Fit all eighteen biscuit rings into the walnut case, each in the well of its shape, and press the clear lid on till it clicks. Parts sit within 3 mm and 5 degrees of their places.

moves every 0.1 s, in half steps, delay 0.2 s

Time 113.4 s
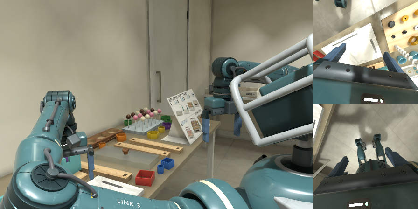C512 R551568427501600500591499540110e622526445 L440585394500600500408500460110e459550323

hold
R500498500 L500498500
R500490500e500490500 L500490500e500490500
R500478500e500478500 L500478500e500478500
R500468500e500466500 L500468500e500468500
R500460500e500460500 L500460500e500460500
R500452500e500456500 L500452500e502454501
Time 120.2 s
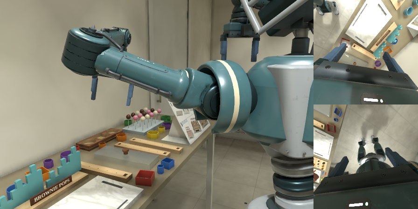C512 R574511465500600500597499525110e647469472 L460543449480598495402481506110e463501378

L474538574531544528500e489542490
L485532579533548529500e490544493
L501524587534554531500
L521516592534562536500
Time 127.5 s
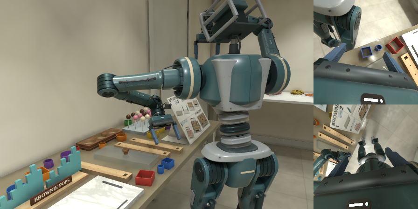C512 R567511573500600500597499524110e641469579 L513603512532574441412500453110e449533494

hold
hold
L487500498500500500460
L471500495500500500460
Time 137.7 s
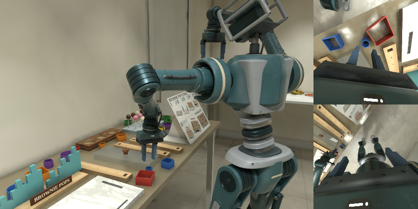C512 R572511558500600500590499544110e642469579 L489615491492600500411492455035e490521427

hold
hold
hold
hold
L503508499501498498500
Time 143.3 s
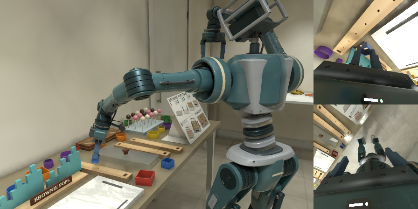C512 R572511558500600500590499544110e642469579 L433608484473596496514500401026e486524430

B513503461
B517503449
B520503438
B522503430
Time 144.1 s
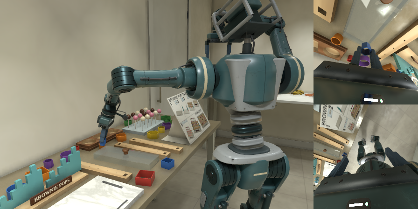C512 R583511574500600500598499520110e657469576 L430607539473596503489500401026e468524472

B524503426
B522503433
B519503442
B515503453
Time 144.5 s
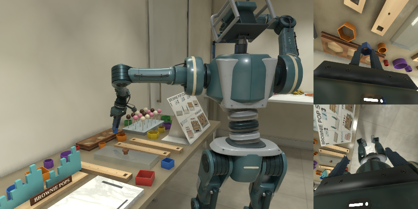C512 R596511586500600500600500497110e669469572 L439608585474596509467500406026e461524512

B511502464
B507501478
B503500491
hold
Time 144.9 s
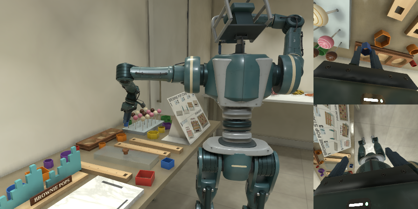C512 R606511592500600500598500483110e676469567 L451608614476596512454500411026e462524538

hold
hold
hold
hold
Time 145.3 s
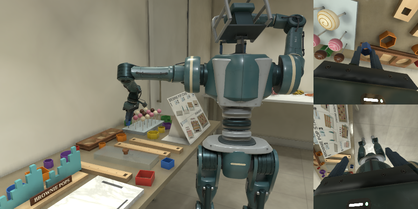C512 R607511592500600500598499481110e676469566 L452607616476596513452500412026e462524541

L493492501
L484486501
L462488506
L438494510
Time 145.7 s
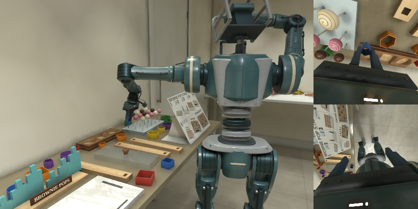C512 R607511592501600500598499481110e676469566 L452607617476596513452500412026e462524541

L420498515
L413504516
L415516515500500500500
L426530512
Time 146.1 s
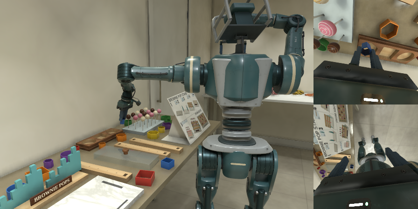C512 R607511592500600500598499481110e676469566 L441605618477596513452500412026e462525542

L447542508500500500500
L469548505
L486540502
L496526500
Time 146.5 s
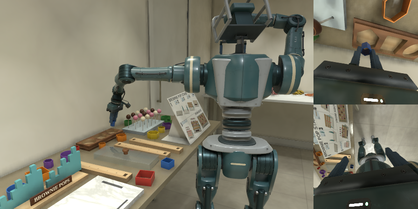C512 R607511592500600500598500481110e676469566 L426611621477597513452500412026e463527550

L500512500
hold
hold
hold
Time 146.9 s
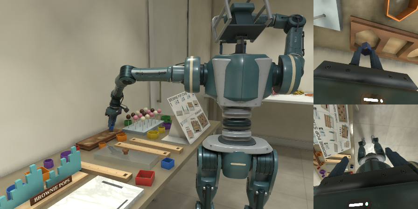C512 R607511592500600500598500481110e676469566 L424617621477596513452500412026e463528554

hold
hold
hold
L501500498
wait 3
L498500499494500493500
L498500499489500486500
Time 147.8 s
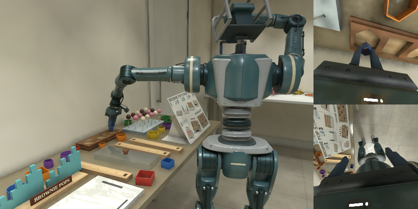C512 R607511592501600500598499481110e676469566 L424617621477596513452500412026e463528554

L500500500483500479500
L502498501482500476500
L502496501485500480500
L502498501491500487500
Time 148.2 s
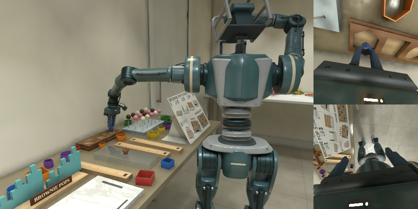C512 R607511592501600500598499481110e676469566 L424617621488599505452498412026e464529559

L502500501494500493500
hold
hold
hold
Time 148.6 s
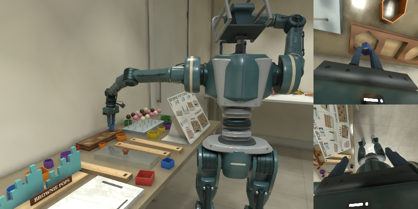C512 R607511592501600500598499481110e676469566 L424617621497600499452497412026e466532566

hold
L500504500
L499510502
L499518502
L499522502
L500522500
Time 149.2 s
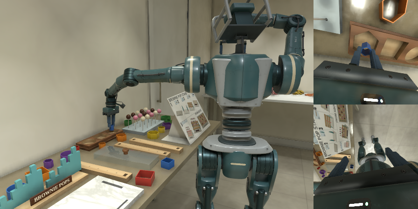C512 R607511592500600500598499481110e676469566 L424618621497600499452497412026e466532566

L500520500
L500518500
L499516502
L500512500
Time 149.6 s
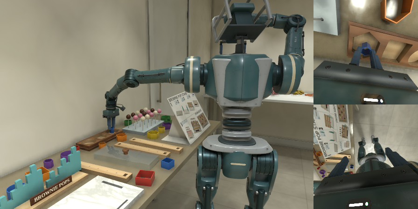C512 R607511592500600500598499481110e676469566 L424622621497600498452497412026e467534569

hold
L500502500
hold
hold
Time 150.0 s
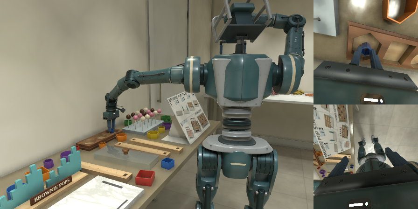C512 R607511592500600500598499481110e676469566 L424625622497600499452497412026e467535570

hold
hold
L500500500500500500510
L500500500500500500508
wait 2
L500492500
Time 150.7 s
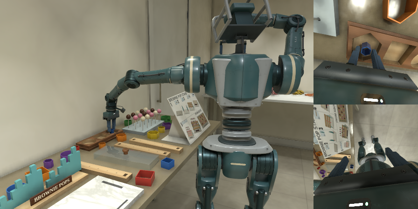C512 R607511592501600500598499481110e676469566 L424625622497600499452497412034e467535570

L500478500
L503456499500498500500
L505432498
L512412497499496497503
L523402498499492497500
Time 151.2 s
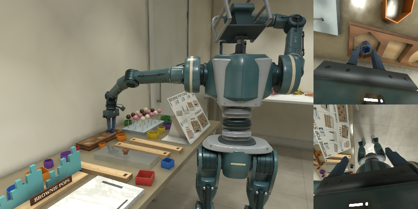C512 R607511592501600500598499481110e676469566 L424620622497600499452497412034e466533568

L542406495498484495500
L563418492496476494500e489490453
L583442493497470492500e491498458
Re498502499 L595470496498466490500e497502465
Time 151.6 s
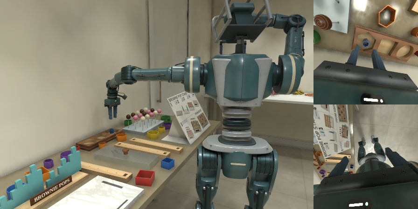C512 R607511592501600500598499481110e676469566 L429601621499600498457498410037e464528558

L600490499497464488500e496500476
L602500504497464488500e496498485
L599502507500464487500e499498493
L597502510500464487500e499500493
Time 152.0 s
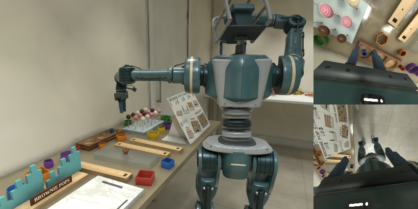C512 R607511592501600500598499481110e676469566 L447593620505600497479498402037e463528550

L594502516502462487500e500502500
L592500521502462487500e500502504
L590500525503464488500e500502509
L588500528503464488500
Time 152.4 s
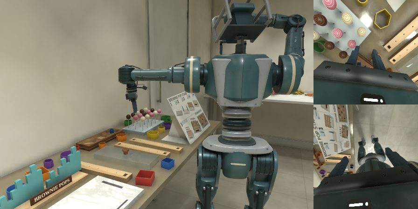C512 R607511592501600500598499481110e676469566 L465593622514599499501498400037e462528549

L584500533502462490500
L582500537505462489500
L581500543507464490500
L580500547507464490500
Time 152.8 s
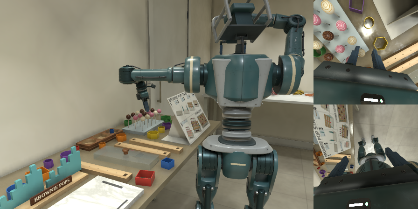C512 R607511592501600500598499481110e676469566 L485593628521597506531499405037e463528552

L578500550507464490500
L575500553507462490500
L572500558508462493500
L571498565508464493500
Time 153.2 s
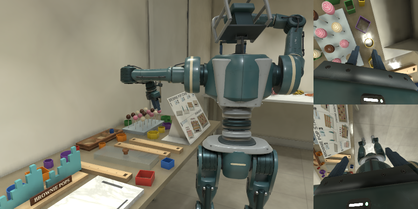C512 R607511592501600500598499481110e676469566 L502593638525595516554500416037e464529559

L571500569507472494500
L570502577e533502584
L568514581503494499500e543500591
L562530580
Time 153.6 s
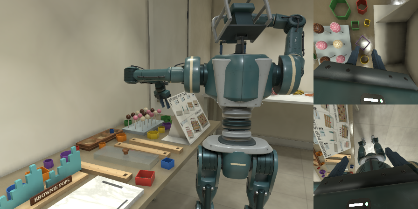C512 R607511592501600500598499481110e676469566 L517593651525593527573500432037e467530571

L552554569
L537576553
L521586534
L509580518
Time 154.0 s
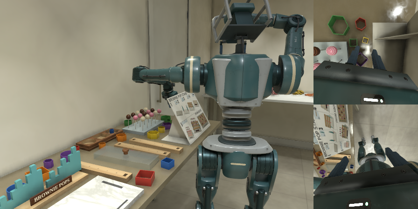C512 R607511592501600500598499481110e676469566 L530599667525593528575500434037e477532589

L503562508
L501542503
L500524500
L498510499
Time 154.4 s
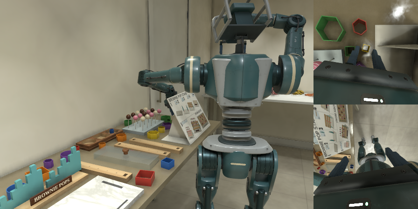C512 R607511592501600500598499481110e676469566 L533615672525593528575500434037e483538596

hold
hold
hold
hold
L503506499500506500500
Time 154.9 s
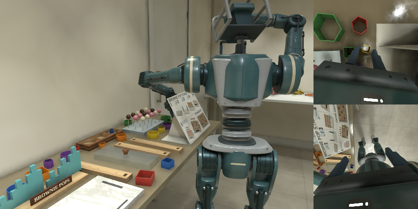C512 R607511592501600500598499481110e676469566 L533618672525593529575500434037e484539596

L505514498498510499500
L505524498498510499500
L504526497
L501526498500504500500
L498522499
